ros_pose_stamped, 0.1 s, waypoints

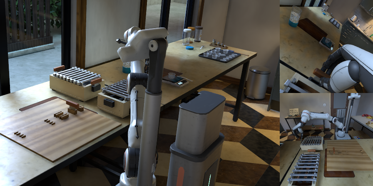R 497 -672 171, -1 -6 -100, -3 -100 6, 12, tips 22 49 176, 34 82 178, 10 82 178, -14 61 79, -31 60 72. Base. Camera -575 1062 867, 49 -79 -38, -83 -55 8
pose: {position: {x: 0.4968, y: -0.6715, z: 0.1715}, orientation: {x: 1.000, y: -0.013, z: -0.004, w: 0.029}}
gripper: {position: 0.0116}
thumb: {thumb_x: 0.0217, thumb_y: 0.0492, thumb_z: 0.1760}
index: {index_x: 0.0344, index_y: 0.0818, index_z: 0.1776}
middle: {middle_x: 0.0100, middle_y: 0.0824, middle_z: 0.1776}
ring: {ring_x: -0.0142, ring_y: 0.0612, ring_z: 0.0792}
little: {little_x: -0.0314, little_y: 0.0596, little_z: 0.0723}
base: {forward: 0.0000, left: 0.0000, turn_left: 0.000}

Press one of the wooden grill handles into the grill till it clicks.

pose: {position: {x: 0.4966, y: -0.6720, z: 0.1625}, orientation: {x: 0.999, y: -0.014, z: -0.003, w: 0.034}}
gripper: {position: 0.0001}
thumb: {thumb_x: 0.0264, thumb_y: 0.0842, thumb_z: 0.1620}
index: {index_x: 0.0308, index_y: 0.0650, index_z: 0.1710}
middle: {middle_x: 0.0081, middle_y: 0.0654, middle_z: 0.1695}
ring: {ring_x: -0.0145, ring_y: 0.0607, ring_z: 0.0795}
little: {little_x: -0.0309, little_y: 0.0597, little_z: 0.0726}
